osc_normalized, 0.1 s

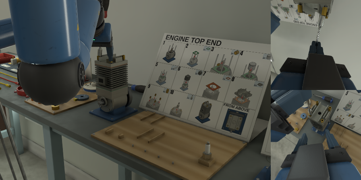R 447 72 224, 52 42 -74, 62 -78 -1, 65. L 521 138 290, 94 -32 -11, 32 95 4, 6. Base. Camera -175 -603 415, 72 61 -31, 65 -76 0

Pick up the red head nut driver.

[0.000, 0.000, 0.000, 0.000, 0.000, 0.000, -0.38, -0.010, -0.007, 0.000, 0.000, 0.000, 0.000, 1.00, 0.000, 0.000, 0.000]
